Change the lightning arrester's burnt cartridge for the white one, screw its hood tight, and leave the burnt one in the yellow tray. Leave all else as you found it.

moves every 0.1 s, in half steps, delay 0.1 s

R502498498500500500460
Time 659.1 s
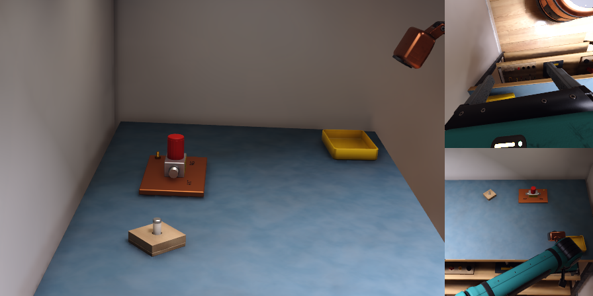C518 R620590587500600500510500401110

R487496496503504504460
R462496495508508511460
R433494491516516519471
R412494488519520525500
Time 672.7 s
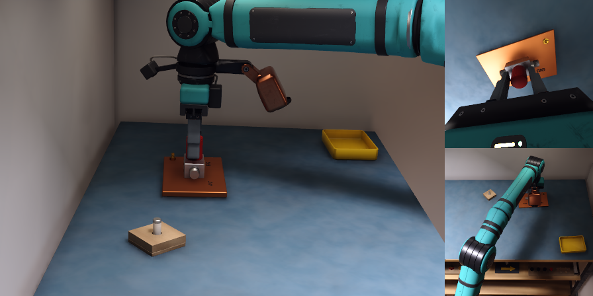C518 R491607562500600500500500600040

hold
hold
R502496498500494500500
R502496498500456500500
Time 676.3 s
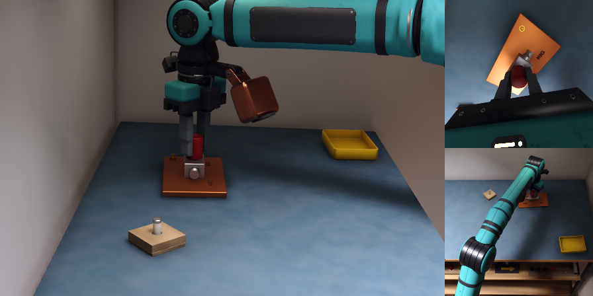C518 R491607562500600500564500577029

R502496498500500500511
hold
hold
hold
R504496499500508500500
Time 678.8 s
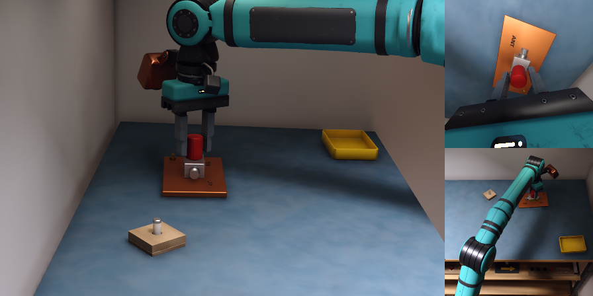C518 R491607562500600500412500452040

R504496499500628500500
R504496499500630500500
R502496498500630500500
R502496498500630498500
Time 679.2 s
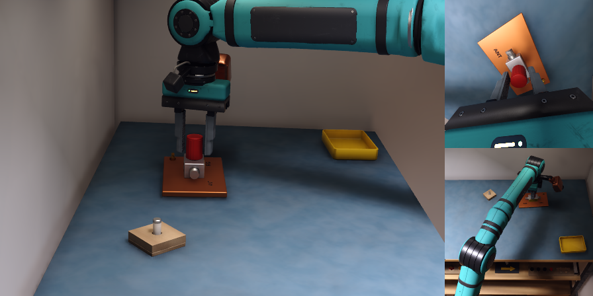C518 R491607562500600500404500529040

R502498498500628498500
R502498498500628498500
R502496498500628500500
R502496498500622500500
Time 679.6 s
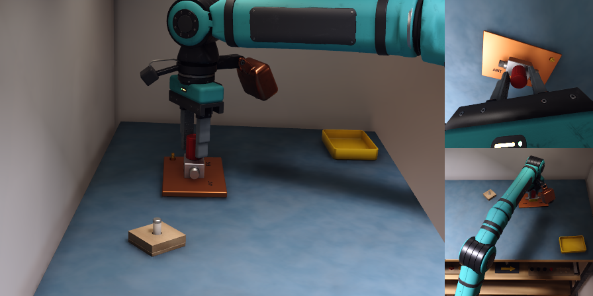C518 R491607562500600500454500589040

R502496500500586500500
hold
hold
hold
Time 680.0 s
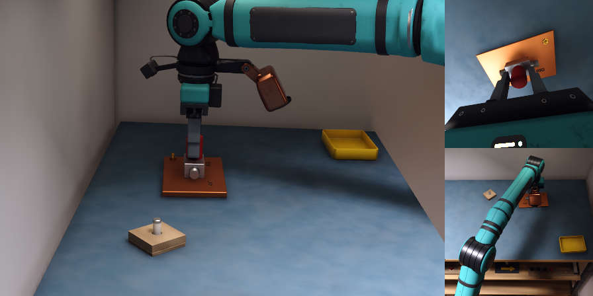C518 R491607562500600500500500600040

hold
R502496498500500500460
hold
hold
hold
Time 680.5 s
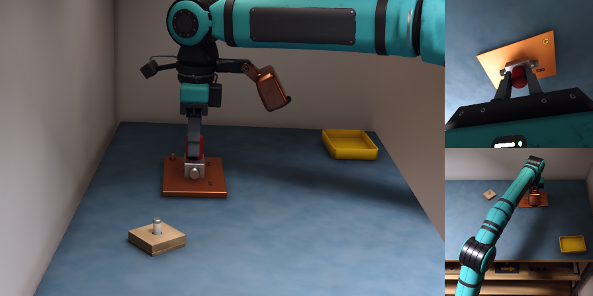C518 R491607562500600500500500600029

R502496498500492500500
R502496498500456500500
R502496498500414500500
R502496498500384500500
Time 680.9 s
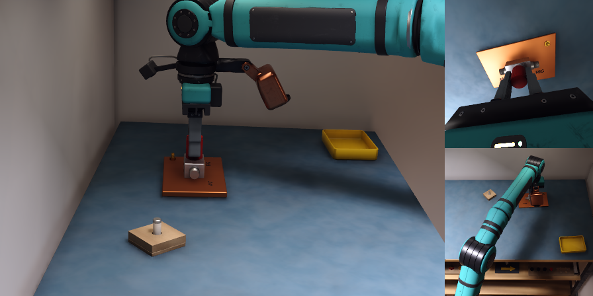C518 R491607562500600500485500599029

R502496498500374500500
R502496498500370500500
R502496500500370500500
R502496500500370500500
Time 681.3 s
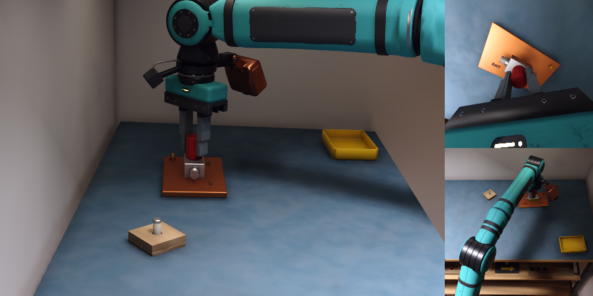C518 R491607562500600500420500561029

R502496500500372500500
R502496500500372500500
R502496498500372500500
R502496498500370500500
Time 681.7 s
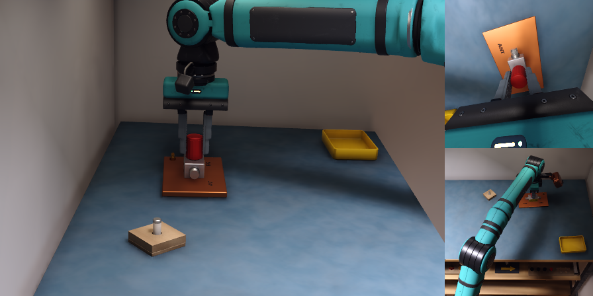C518 R491607562500600500401500486029

R502496498500370500500
R502496500500370500500
R502496500500370500500
R502496500500370500500
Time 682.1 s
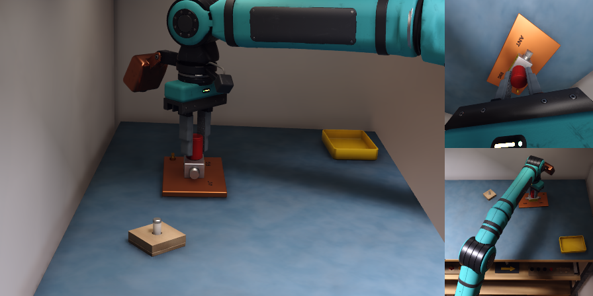C518 R491607562500600500441500419029

R502496500500372500500
R500496498500372500500
R500496498500372500500
R500496498500370500500
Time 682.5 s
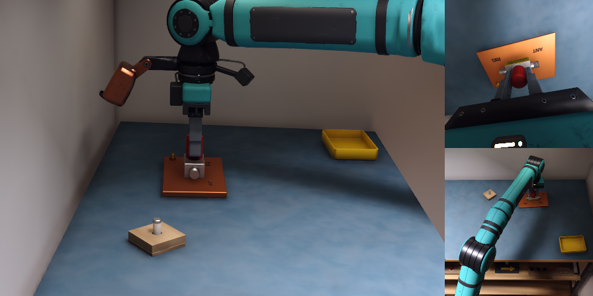C518 R491606562500600500517500401029

R502496498500370500500
R502496498500370500500
R502496498500370500500
R502496498500372500500
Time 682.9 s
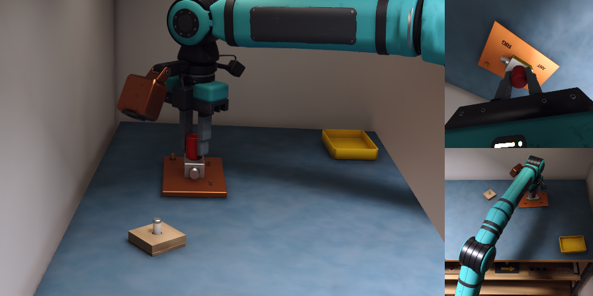C518 R491606562500600500582500443029

R502496498500372500500
R502496498500372500500
R502496498500370500500
R502496498500370500500
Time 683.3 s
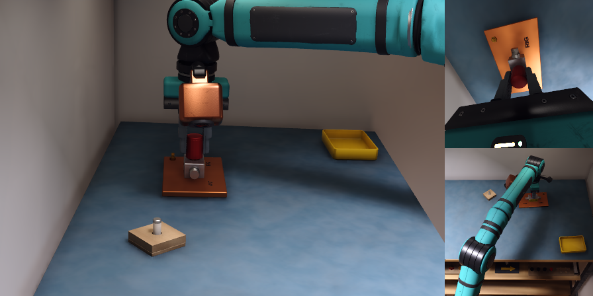C518 R491606562500600500598500519029

R502496498500378500500
R502496498500416500500
R502496498500458500500
hold
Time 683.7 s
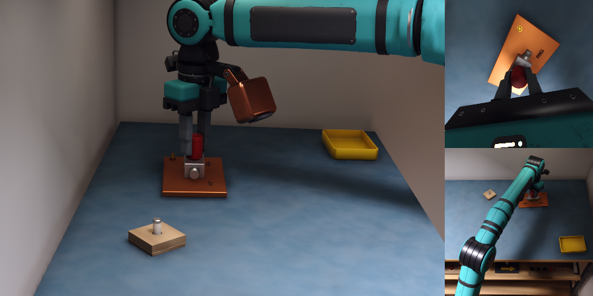C518 R491606562500600500566500575029

hold
hold
R502496498500500500511
hold
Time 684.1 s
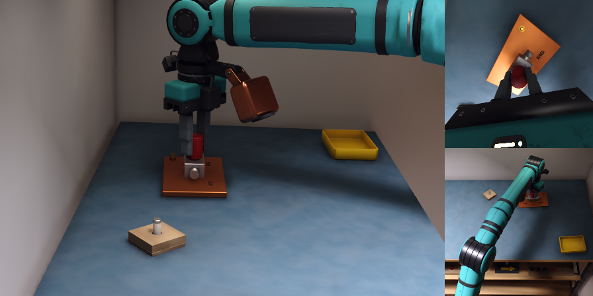C518 R491606562500600500565500576032

hold
hold
R502496498500506500500
R502496498500544500500
R502496498500586500500
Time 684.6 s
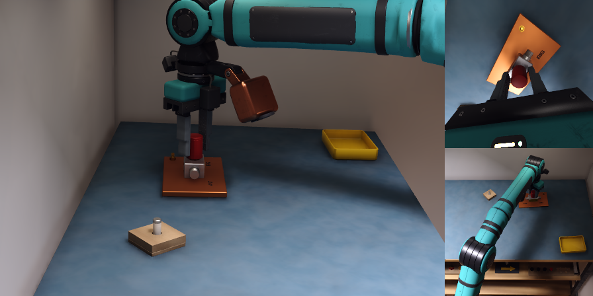C518 R491606562500600500567500575040

R502496500500616500500
R502496500500626502500
R504498499500630502500
R504496497500630502500
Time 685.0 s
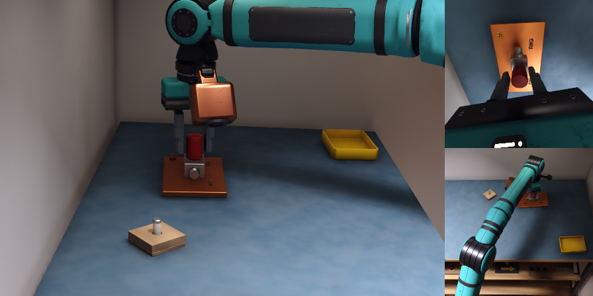C518 R491606562500600500599500516040

R502496498500630500500
R502496498500628500500
R502498500500628502500
R504496499500630502500
